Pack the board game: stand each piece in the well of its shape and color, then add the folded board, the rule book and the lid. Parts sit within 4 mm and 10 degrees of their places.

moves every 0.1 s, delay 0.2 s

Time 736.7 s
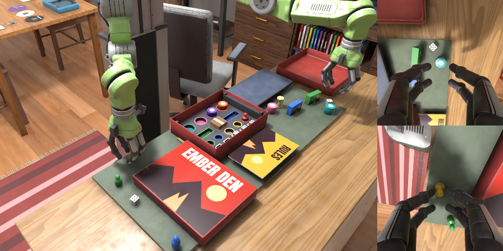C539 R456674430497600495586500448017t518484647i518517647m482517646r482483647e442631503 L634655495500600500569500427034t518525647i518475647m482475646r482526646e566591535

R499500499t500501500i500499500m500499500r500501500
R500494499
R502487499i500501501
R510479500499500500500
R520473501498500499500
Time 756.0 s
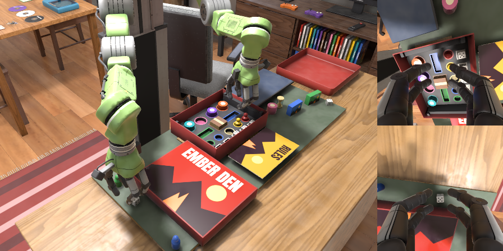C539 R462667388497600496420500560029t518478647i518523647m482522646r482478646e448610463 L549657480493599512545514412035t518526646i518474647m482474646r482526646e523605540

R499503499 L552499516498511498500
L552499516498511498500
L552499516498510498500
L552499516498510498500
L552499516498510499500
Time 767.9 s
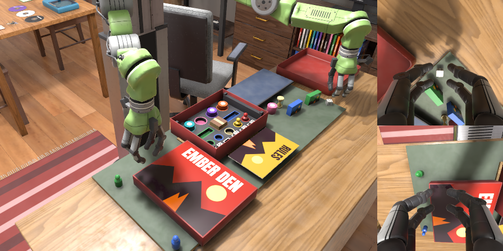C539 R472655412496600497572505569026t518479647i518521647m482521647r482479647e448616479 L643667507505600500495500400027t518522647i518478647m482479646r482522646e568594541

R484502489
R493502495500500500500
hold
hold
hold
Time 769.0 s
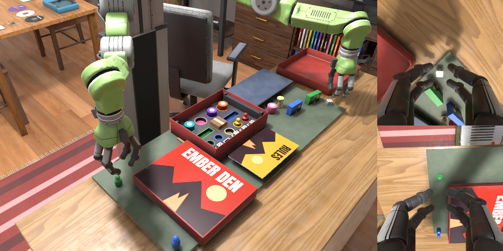C539 R457655402500600500572500569026t518479647i518521647m482521647r482479647e445614472 L643668507505600500495500400027t518522647i518478647m482479646r482522646e568594540

L496512501
L496508501
L497504501
L496503501
hold
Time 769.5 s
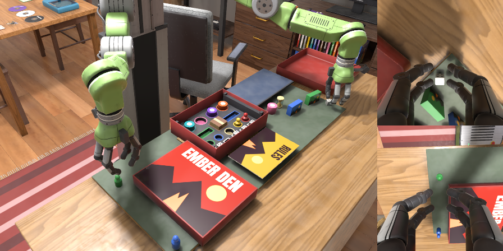C539 R457655402500600500572500569026t518479647i518521647m482521647r482479647e445614472 L643677507505600499495500400027t518522647i518478647m482479646r482522646e569596540

hold
hold
L497499501t500497500i500503500m500502500r500498500
Lt500495500i500505500m500504500r500496500
L497498501t500495500i500505500
Lm500504500r500496500
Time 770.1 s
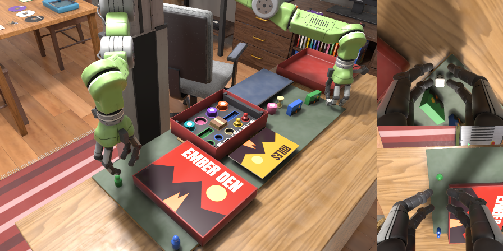C539 R457655402500600500572500569026t518479647i518521647m482521647r482479647e445614472 L643678507506600499495500400027t518522647i518478647m482479646r482522646e569596540

Lt500497499i500505499m500504499r500496499
Lt500492497i500512496m500511496r500489496
Lt500499500i500502500m500502500r500499500
L496498501t500502501i500497501m500500501r500499501
L495492500500499500500
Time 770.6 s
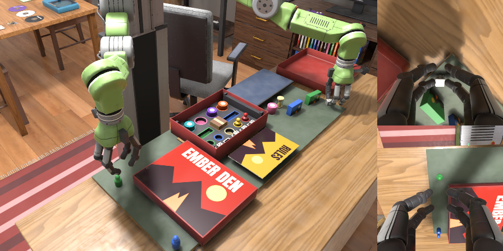C539 R457655402500600500572500569026t518479647i518521647m482521647r482479647e445614472 L643678507506600499495500400012t518514646i518487646m482484646r482517646e569596540

L492485498500497500500i500496501
L483478493500491501500r500498500
L472475488501484501500m500502500
L462476482500478502500m500502499
L454480478500473502500m500503499r500498499
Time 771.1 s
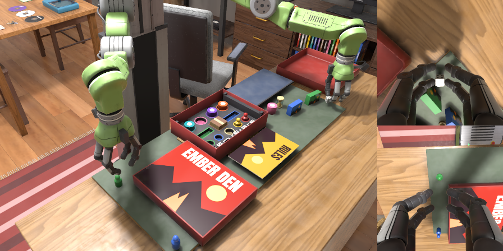C539 R457655402500600500572500569026t518479647i518521647m482521647r482479647e445614472 L640672506505600499501499400016t518516647i518484647m482483647r482517647e566597541

L451485476500471503500
L450489475500470503500
L449491475499469503500r500497499
L449493475499469503500m500503499
L449494475499469503500
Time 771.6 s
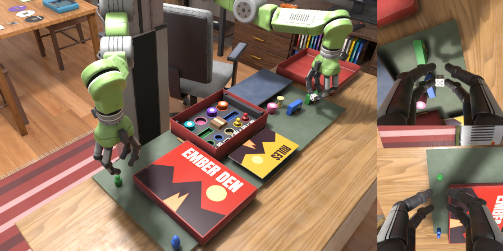C539 R457655402500600500572500569026t518479647i518521647m482521647r482479647e445614472 L618662495503600500547499412016t518516647i518484647m482483647r482517647e552601540

L448495475498469503500
L447497474498469503500
L448498475498469502500
L449498475498469502500
L449499475498469502500m500504499r500496499
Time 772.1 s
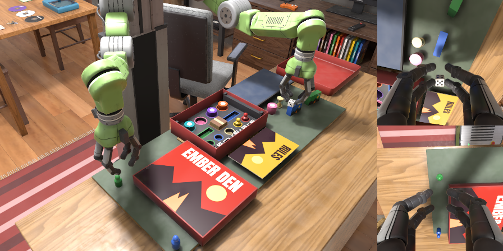C539 R457655402500600500572500569026t518479647i518521647m482521647r482479647e445614472 L591659482500600497587499451016t518516647i518484647m482483647r482517647e539607539

L449499475498469501500
L449500475497469501500
L449500475497469500500
L449501475497469500500m500504498
L449503475497469500500
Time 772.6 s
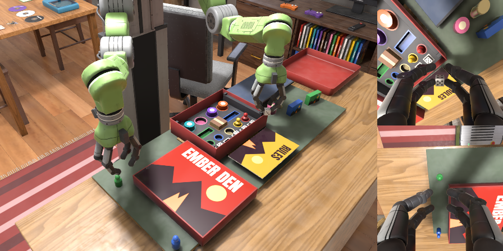C539 R457655402500600500572500569026t518479647i518521647m482521647r482479647e445614472 L567657470501600494600499500016t518516647i518484647m482483647r482517647e528612538

L450507475498470500500r500496498
L455517477498473500500
L462528480498476500500
L475533487498484500500m500504499
L488531494499493500500
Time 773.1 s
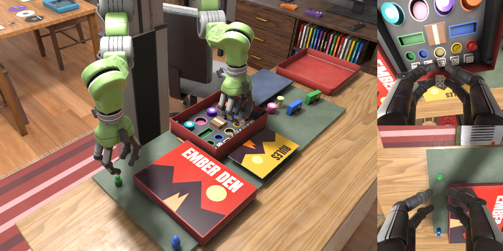C539 R457655402500600500572500569026t518479647i518521647m482521647r482479647e445614472 L538660457508599491582499557016t518516647i518484647m482484646r482516646e518616532

R499502499 L496521498499498500500
L499510499r500496499
hold
Lm500505499
hold
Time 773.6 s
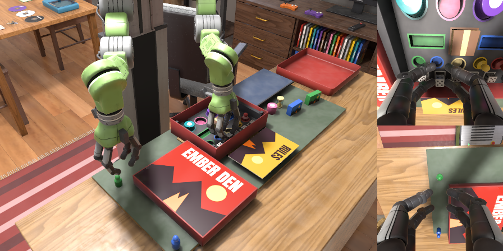C539 R457655402500600500572500569026t518479647i518521647m482521647r482479647e445614472 L532672453510599491572499569016t518516647i518484647m482483646r482516646e515618531

Lr500495499
hold
L499503499500499500500
L499505499499499499500
L499507498
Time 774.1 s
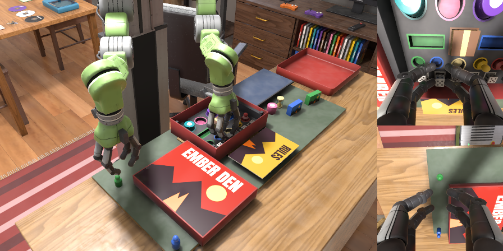C539 R457655402500600500572500569026t518479647i518521647m482521647r482479647e445614472 L532672453509599491572500569016t518516647i518484647m482484647r482516647e516619532

L499506499
L498504500
L498503500502499501500
Re504491511 L500502497507500506500e505503507
L503501494512500511500
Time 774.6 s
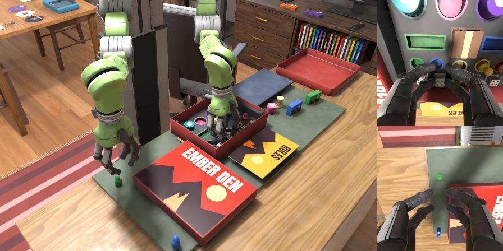C539 R457655402500600500572500569026t518479647i518521647m482521647r482479647e445614472 L531674453510599490572499570016t518516647i518484647m482484647r482516647e515619532

L503501494510500510500
L501500496505500505500
Lr500494498
hold
hold
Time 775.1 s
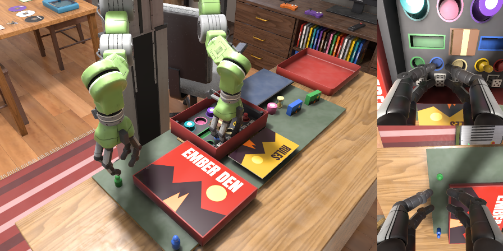C539 R457655402500600500572500569026t518479647i518521647m482521647r482479647e445612473 L532674452498600503572499570016t518516647i518484647m482484647r482516647e519615523

Lm500505498
hold
hold
L500503498
L500503497m500506498
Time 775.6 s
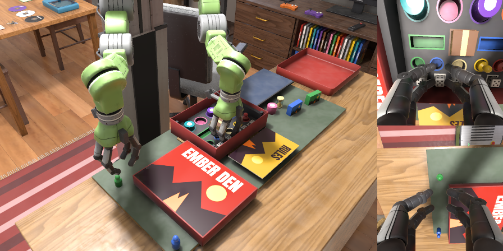C539 R457655402500600500572500569026t518479647i518521647m482521647r482479647e445612473 L532674453498600503572499569016t518516647i518484647m482484647r482516647e519615523

L499503497
hold
hold
hold
Lt500506500i500494500m500499499r500500499
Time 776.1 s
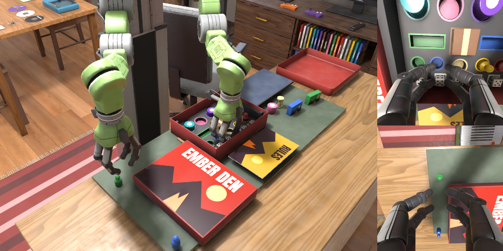C539 R457655402500600500572500569026t518479647i518521647m482521647r482479647e445612473 L532675452498600503572499569016t518516647i518484647m482484646r482516647e519615523

Lm500498499r500502499
Lm500496499r500503499
Li500497500r500504499
Lm500496501r500504500
Lr500503501
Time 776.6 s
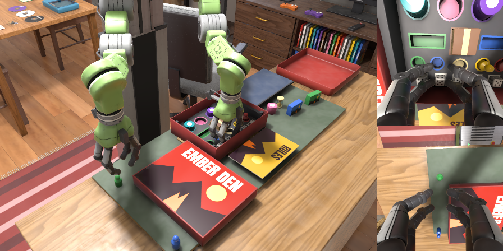C539 R457655402500600500572500569026t518479647i518521647m482521647r482479647e445612473 L532675452498600503572499569027t518522647i518479647m482482646r482518646e519615523

Lr500502501
Lm500498501
Lm500497501
hold
hold
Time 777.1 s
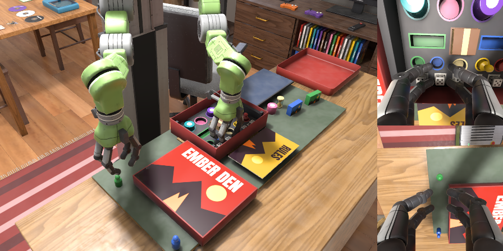C539 R457655402500600500572500569026t518479647i518521647m482521647r482479647e445612473 L532674452498600503572499570028t518522647i518478647m482479646r482522646e519615523

R494509503501500501500 L503488501500502500500m500497501
R489515508502500502500 L508474505500505500500m500496501
R483519513502500502500 L519469512500511500500m500499500
R481521516502499502500 L529471519500517500500m500501499
R486520512502499502500 L536476524500521499500
R492517506 L540483527501523499500m500501500
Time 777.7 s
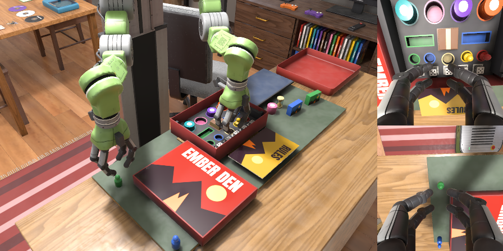C539 R452660406498600502572500569026t518479647i518521647m482521647r482479647e444614476 L538664456498600503579500561029t518522647i518478647m482476647r482522646e521614525

R496512501501500501500 L542489528501524499500
R498508499 L543493528501525500500
L543495529501526500500
R499503499 L543497529500525499500
L542498530500525499500
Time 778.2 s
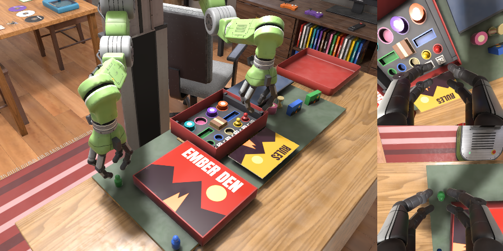C539 R449666409496600504572500569026t518479647i518521647m482521647r482479647e443617479 L558656469499600502596500527029t518522647i518478647m482478647r482522646e527612534

L543499530500525499500
L543500529500525499500
L543501529500525500500
L543501529500525500500
L543500529500525499500
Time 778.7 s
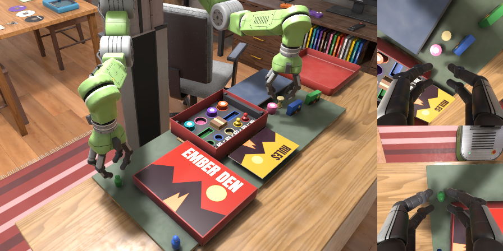C539 R449666409496600504572500569026t518479647i518521647m482521647r482479647e443617479 L582655485500600501598500481029t518522647i518478647m482478647r482522646e534609541

L543500529500525499500
L542500530500525499500
L541500530500525500500
L540499528500524500500
L533500523500519499500
